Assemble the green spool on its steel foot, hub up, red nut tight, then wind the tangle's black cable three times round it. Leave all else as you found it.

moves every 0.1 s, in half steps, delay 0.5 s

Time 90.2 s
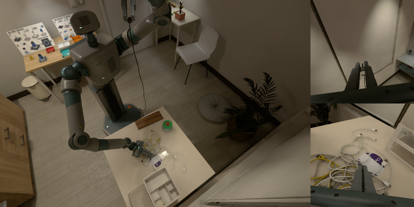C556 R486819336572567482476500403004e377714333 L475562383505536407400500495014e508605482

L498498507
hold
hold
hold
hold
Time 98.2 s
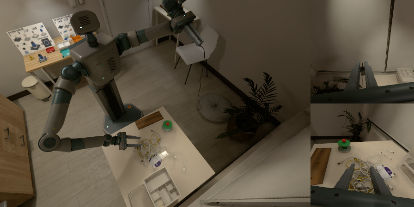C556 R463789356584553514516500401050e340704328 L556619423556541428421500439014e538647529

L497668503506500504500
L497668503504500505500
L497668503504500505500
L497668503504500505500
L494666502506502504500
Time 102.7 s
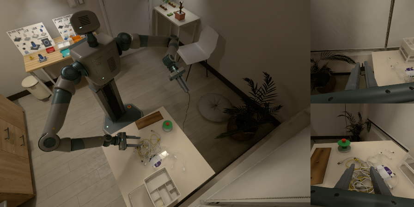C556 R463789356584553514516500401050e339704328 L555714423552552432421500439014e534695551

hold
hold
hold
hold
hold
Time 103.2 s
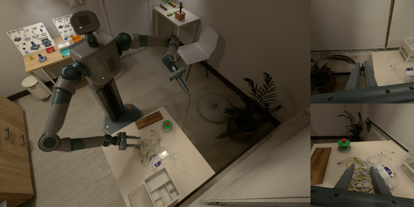C556 R463789356584553514516500401050e339704328 L555714423552552432421500439014e534695551

hold
hold
hold
hold
hold
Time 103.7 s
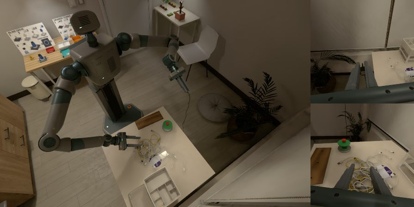C556 R463789356584553514516500401050e339704328 L555714423552552432421500439014e534695551

hold
hold
hold
hold
hold
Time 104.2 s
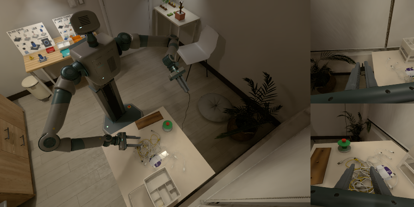C556 R463789356584553514516500401050e339704328 L555714423552552432421500439014e534695551

hold
hold
hold
hold
hold
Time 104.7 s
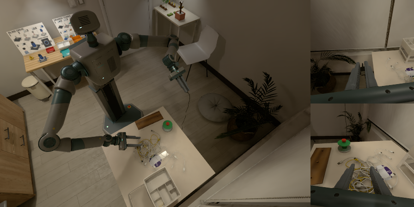C556 R463789356584553514516500401050e339704328 L555714423552552432421500439014e534695551

hold
hold
hold
hold
hold
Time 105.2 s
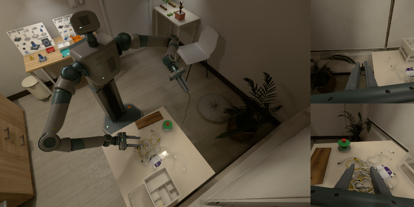C556 R463789356584553514516500401050e339704328 L555714423552552432421500439014e534695551

hold
hold
hold
hold
hold
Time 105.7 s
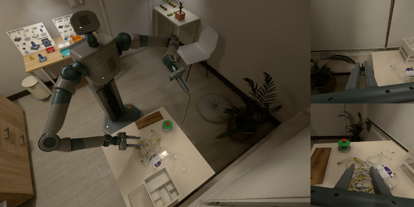C556 R463789356584553514516500401050e339704328 L555714423552552432421500439014e534695551

hold
hold
hold
hold
hold
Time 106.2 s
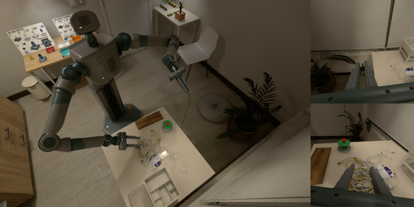C556 R463789356584553514516500401050e339704328 L555714423552552432421500439014e534695551

hold
hold
hold
hold
hold
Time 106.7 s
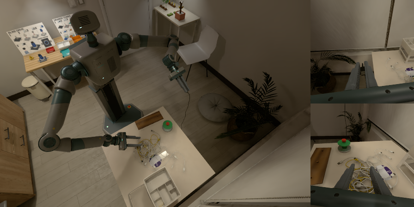C556 R463789356584553514516500401050e339704328 L555714423552552432421500439014e534695551

hold
hold
hold
hold
hold
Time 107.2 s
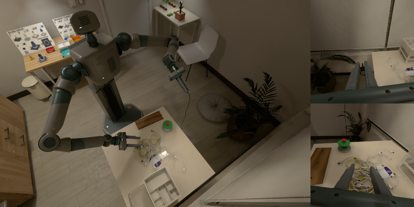C556 R463789356584553514516500401050e339704328 L555714423552552432421500439014e534695551

hold
hold
R478498498 L489524504503498501500
R457498495 L479556506507494506500
R436498490 L464598507511492511500
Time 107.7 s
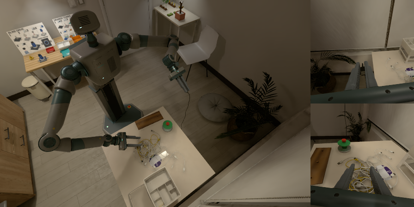C556 R463789356584553514516500401050e339704328 L555714423552552432421500439014e534695551

R429498488 L455628511516488515500
R425498490 L449652511519486516500
R425498490 L445664513520486518500
R425498490 L443666513520486520500
R425498490 L444666515520486520500
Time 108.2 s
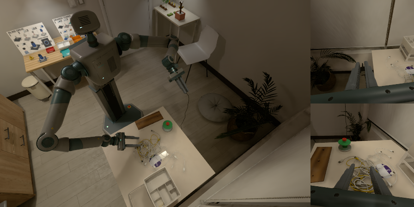C556 R458789355584553513516500401050e334704329 L553722424552556435422500437014e534698550

R430498490 L439666513520488518500
R439498491 L435664508518490514500
R459498494 L428658502513496512500
L422650493509502507500
L421640489504508505500
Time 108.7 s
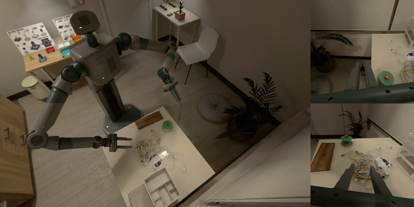C556 R443789352584553514516500401050e317704335 L542755426549570449429499430014e531712542

L418626482501512502500
L409594468500516500500
L400564452500520500500
L403540432500522500500
L415532417500522500500
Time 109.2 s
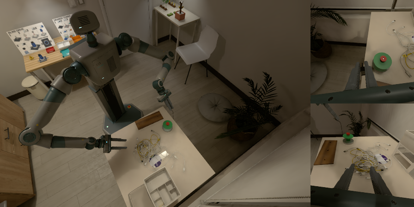C556 R435789351584552514516500401050e308705339 L528788426544579457430500428014e524728535

L435528403500520500500
L454528396500518500500
L476526392499514503500
L499524391498510501500
L527512398
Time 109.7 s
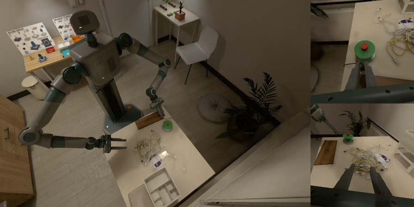C556 R434789351584552514516500401050e308705340 L509803415538579452421500438014e517740524

L550500406495502498500
L575488422494498496500
L593486441492494497500
L607486468492490497500
L612490491492486497500
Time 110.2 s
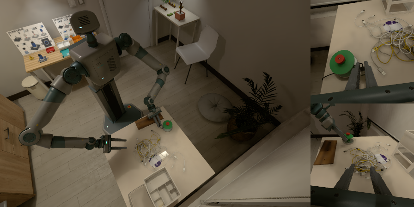C556 R435789351584552514516500401050e308705339 L505808392534579449416500446014e513743505

L613494521494484496500
L606496547497484497500
L591498575500484500500
L572498592503484501500
L545502607503484503500
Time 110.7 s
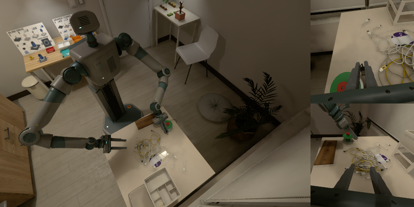C556 R434789351584552514516500401050e308705339 L521807381537576447418500443014e515739498

L520508614506486504500
L492510614506490504500
L467510609506492504500
L440508596e490512575
L421504579503500503500e484516564
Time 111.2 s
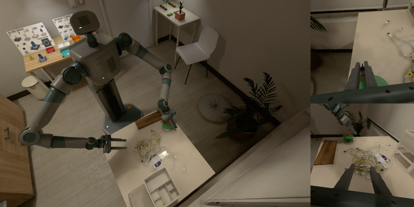C556 R435789351584552514516500401050e308705340 L540807392543576451425500434014e519736506

L417500557501504502500
L424498536500506500500
L447500518
L471500509
hold
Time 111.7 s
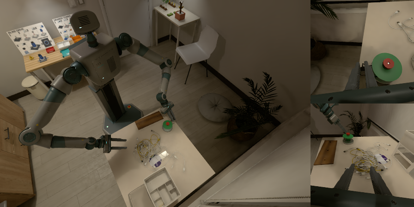C556 R435789351584552514516500401050e308705340 L534809415544579456429500429014e520736526

hold
hold
L499498503
hold
hold
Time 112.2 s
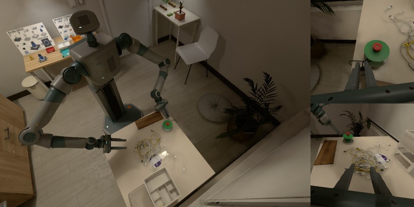C556 R435789351584552514516500401050e308705340 L524809420543578455427500431014e518738530

hold
hold
hold
hold
hold
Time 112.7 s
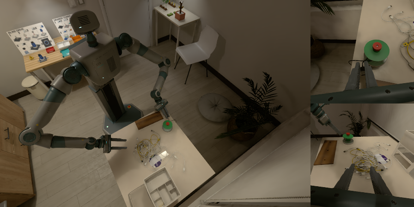C556 R435789351584552514516500401050e308705340 L524809420543579455427500431014e518738530

hold
hold
hold
hold
hold
